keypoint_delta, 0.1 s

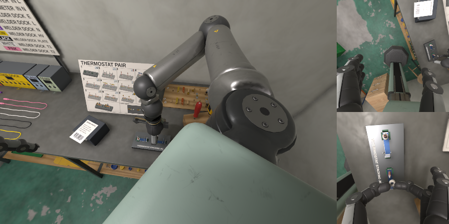R -55 595 314, 1 100 5, 14 -5 99, 7, tips 0 -14 128, 23 87 140, 0 11 130, -23 88 140. L -334 267 56, 0 100 0, 62 0 79, 126, tips 0 76 145, 23 -74 147, 0 -74 147, -23 -74 147. Base. Head -52 52. Camera 669, 0 79 61, 100 0 0

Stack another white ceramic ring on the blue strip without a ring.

R497510495500499507498500493t500502499i500501499m500497499r500500500 L501499500501501500500501500 B500500500
